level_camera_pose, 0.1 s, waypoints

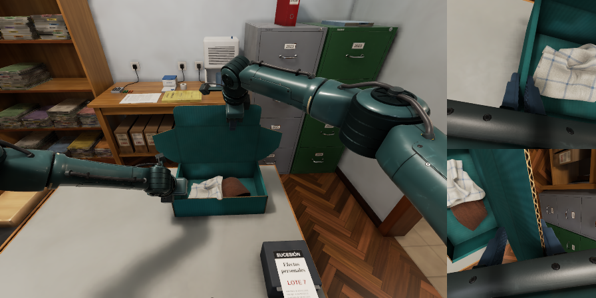R 29 301 589, -2 86 51, -3 -51 86, 49. L -169 515 466, -3 82 57, 100 0 5, 10. Base. Head -3 36. Camera 597, 0 58 81, 100 0 0
R507575397498586551497449586049 L458629367497582557600500505010 B500500500 E500500

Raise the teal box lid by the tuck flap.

R507575397498586552497448586000 L458629367497583556600500506000 E500501
